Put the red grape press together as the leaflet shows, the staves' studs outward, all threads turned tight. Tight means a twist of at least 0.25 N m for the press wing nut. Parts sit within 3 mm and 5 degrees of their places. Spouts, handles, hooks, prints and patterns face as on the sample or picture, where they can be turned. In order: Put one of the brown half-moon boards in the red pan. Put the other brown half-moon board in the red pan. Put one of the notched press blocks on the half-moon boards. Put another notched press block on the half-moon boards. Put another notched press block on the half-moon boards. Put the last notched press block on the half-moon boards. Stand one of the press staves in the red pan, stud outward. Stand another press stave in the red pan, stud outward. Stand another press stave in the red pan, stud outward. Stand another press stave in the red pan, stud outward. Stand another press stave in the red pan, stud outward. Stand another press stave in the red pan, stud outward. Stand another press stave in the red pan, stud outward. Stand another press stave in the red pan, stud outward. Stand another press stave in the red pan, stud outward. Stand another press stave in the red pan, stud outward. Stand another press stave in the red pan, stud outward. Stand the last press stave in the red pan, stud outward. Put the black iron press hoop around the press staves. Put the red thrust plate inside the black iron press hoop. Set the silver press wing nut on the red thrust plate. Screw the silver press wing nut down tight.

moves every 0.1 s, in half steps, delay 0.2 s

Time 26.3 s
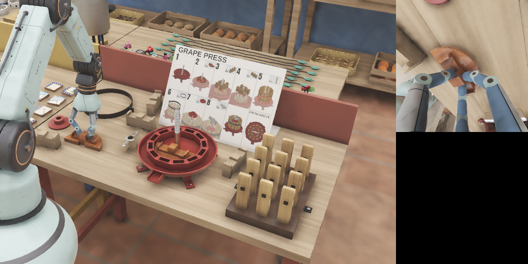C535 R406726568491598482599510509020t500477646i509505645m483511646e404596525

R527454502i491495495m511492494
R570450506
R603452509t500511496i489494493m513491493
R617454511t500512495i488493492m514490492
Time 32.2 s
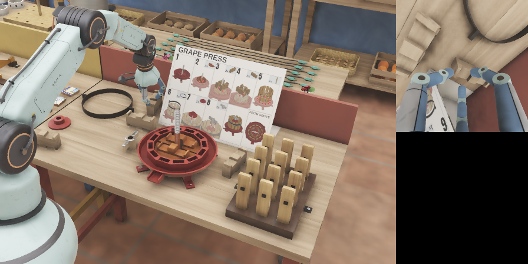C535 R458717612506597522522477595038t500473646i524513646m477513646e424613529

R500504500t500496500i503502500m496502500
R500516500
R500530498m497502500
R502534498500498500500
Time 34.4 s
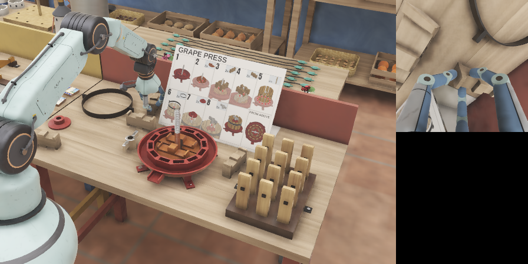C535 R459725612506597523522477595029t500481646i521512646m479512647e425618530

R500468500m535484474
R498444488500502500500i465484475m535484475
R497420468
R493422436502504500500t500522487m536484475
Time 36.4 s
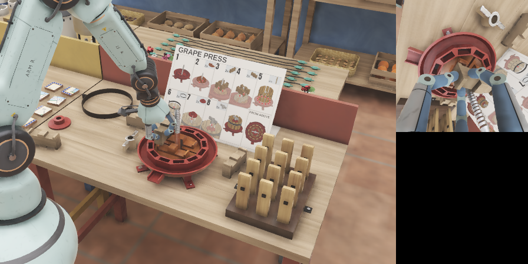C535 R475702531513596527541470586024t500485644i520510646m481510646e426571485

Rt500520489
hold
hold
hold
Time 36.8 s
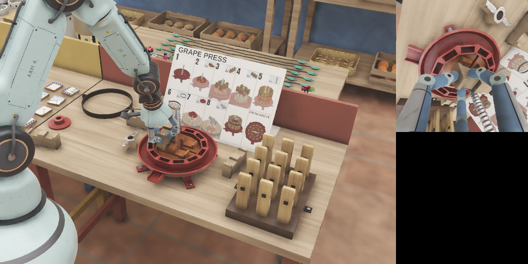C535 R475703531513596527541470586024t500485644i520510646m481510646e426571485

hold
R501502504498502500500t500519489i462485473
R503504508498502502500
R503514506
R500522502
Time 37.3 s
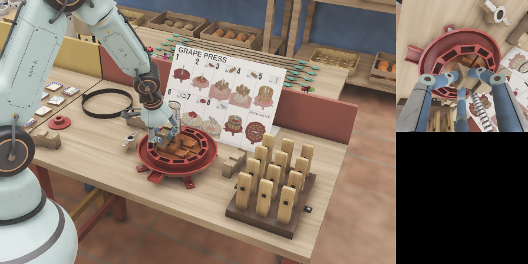C535 R475703531513596526542471586024t500485644i520510646m481510646e426572485

R500522500
R500520500
R500516500t500518490i462485474m538487473
R500512502
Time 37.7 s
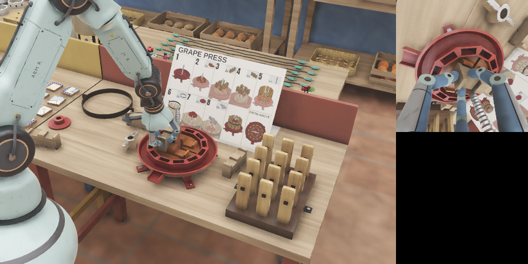C535 R476707532512596526542472586024t500485644i520510646m481510646e429574487

R500508500
hold
hold
hold
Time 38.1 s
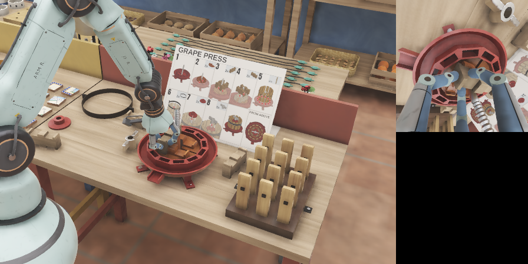C535 R476710532512596526542472586024t500485644i520510646m481510646e430575489

R500502502t500509496i479491490m521491490
Rt500499500i499500500m501500500
Rt500498500i502501500m498501500
R500500500t500496500i503502500m497502500
R500486500t500496500i503502500m497502500
R500468498498500500500
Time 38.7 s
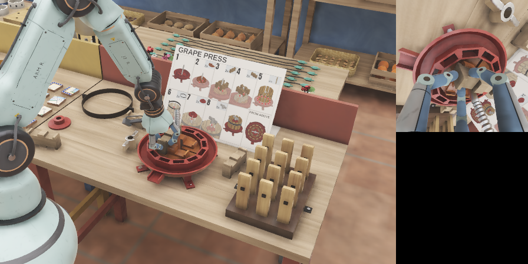C535 R476710532512596526542472586029t500482644i522511646m478511646e430575489

R507460491t500497500i500501500m499501500
R521464480500502500500t500496501m500501500
R552484461498506500500t500495502m500501500
R584506445498508502500t500495502m500501500
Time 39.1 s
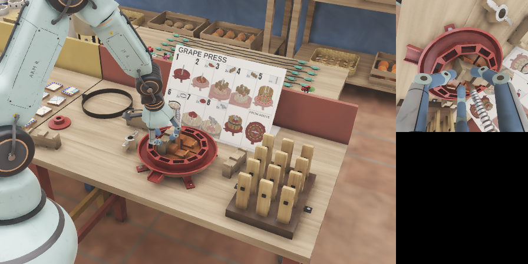C535 R477703531512596525542472586035t500478645i524513647m476512647e427573486

R610520455496508503500
R626522477496508501500i500501500
R629520496496510499500
R629520505496510499500
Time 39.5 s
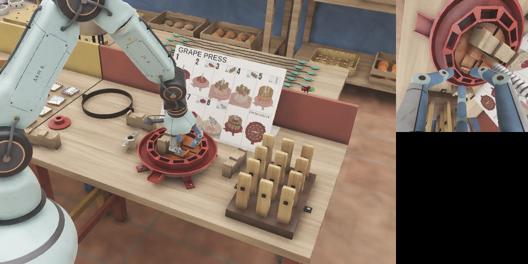C535 R496704521512597523547474584038t500473647i524513646m476513647e435575483

R621528508498508500500
R605538507498508500500
R564544505
R521544503
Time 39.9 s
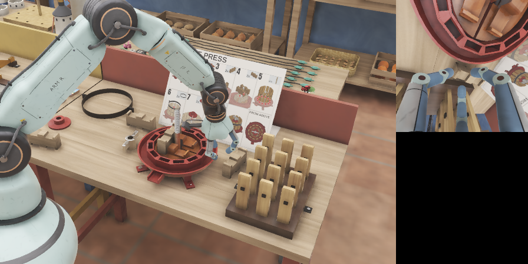C535 R523710521512597520553477582039t500473647i524514647m476513647e452589485

R500526502
R496510503
hold
hold
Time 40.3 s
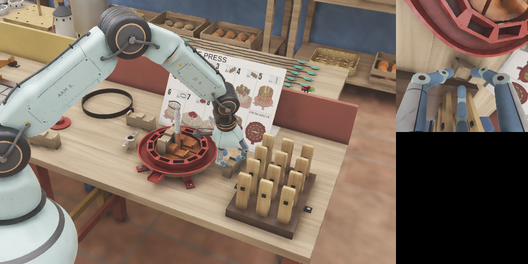C535 R528717522513597519554477581039t500473647i524514647m476513647e459598486

hold
hold
R500516500t500496500i503502500m497502500
R500530500
R500536500i503501500
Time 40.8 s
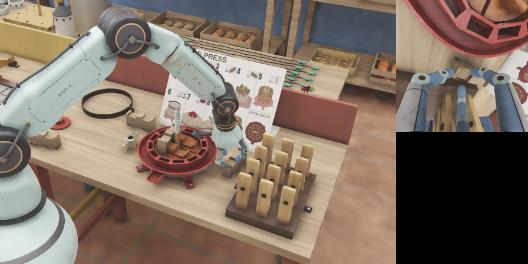C535 R528718522513597519554477581039t500473647i524514647m476513647e459598486

R500532500
R500518500
hold
hold
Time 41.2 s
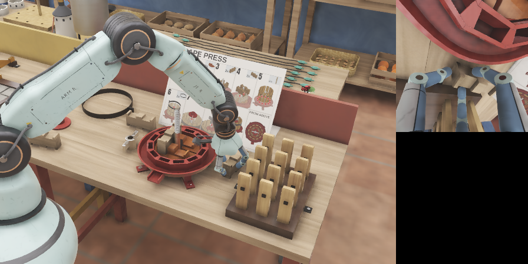C535 R528725522513597519554477581046t500469647i527515647m473515647e461602488

Rt500505500i496498500m504498500
hold
Rt500505500i496498500m504498500
Rt500505500i496498500m504498500
Rt500505500i496498500m504498500
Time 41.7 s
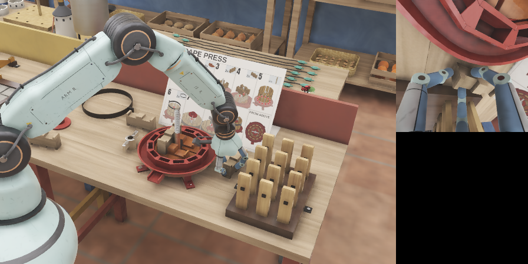C535 R528725522513597519554477581039t500473647i524514647m476514647e461603488

Rt500505500i496498500m505497500
Rt500505500i500500499m500500499
Rt500505498i492496497m508496497
Rt500516492i478487488m522488488
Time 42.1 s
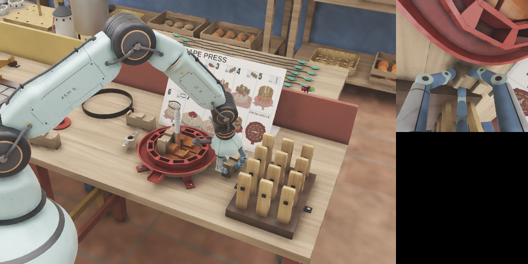C535 R528725522513597519554477581032t500478647i522513647m478512647e461603488

Rt500524486i467481478m533481478
R500496500t500526484i465480474m535481474
R500480500i465483475m535483475
R498458498t500523486
R492426499t500520488i464485475
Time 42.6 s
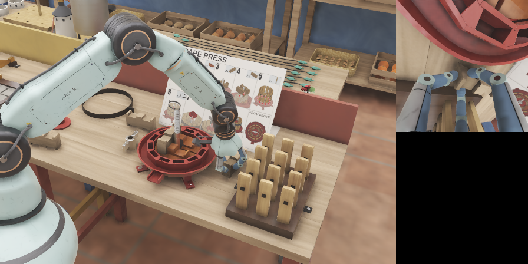C535 R528725522513597519554477581024t500483645i520509646m480509646e461603488

R482404501502498498500m535485475
R446412503502494498500
R408432505504490497500
R386454507506488499500i464485475m536486475
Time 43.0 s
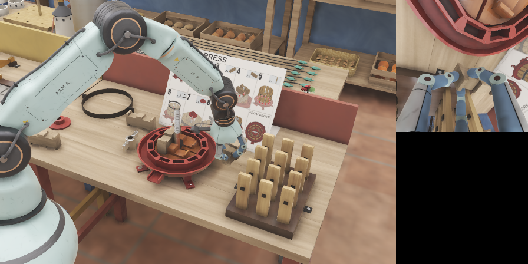C535 R526710522514597519553476581023t500485643i520509645m481508645e455593485

R379472506506488499500
R381484506504488499500
R395494506504490499500
R432514505504494499500t500518489i463486474m537486474
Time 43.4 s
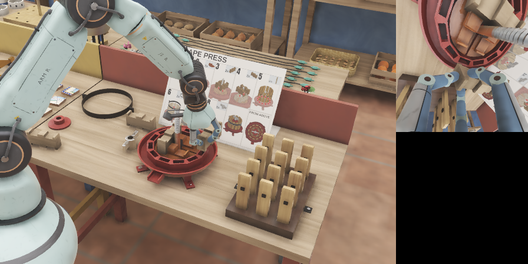C535 R504699524514596524546472584023t500485643i520509645m481509645e438577482

R470530501502496500500
R492524499
R500508500
Rt500517490i462486473
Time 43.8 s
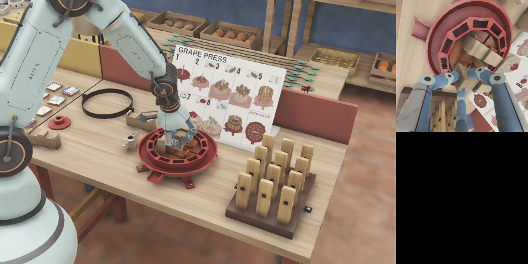C535 R488701524514595527542470586023t500486643i520509645m481509645e432573482

hold
Rt500517491m538487474
hold
hold
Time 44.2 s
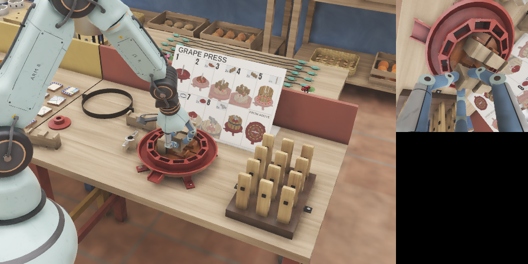C535 R488703524514595527541470586023t500486643i520509645m481509645e432574483

R501504504502500500500
R503510506504498499500
R503516504t500516491i462487473m538488473
R500522502
